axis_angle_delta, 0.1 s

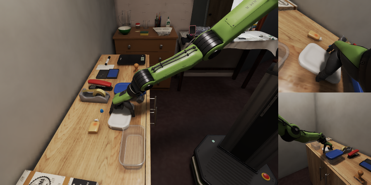R 556 -506 817, 2 1 -100, 61 -79 1, 68, tips 15 -8 124, 15 106 124, 6 43 71, -10 40 64. Camera 795 -100 1327, -51 -58 -64, -74 67 -3

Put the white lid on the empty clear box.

position: 0.1 0.1 0.0; rotation: 0.36 -0.53 -0.77 11.4; gripper: 5.3; thumb: 0.0 0.3 0.1; index: 0.0 -0.3 0.0; middle: 0.0 0.0 0.0; ring: 0.0 0.0 0.0
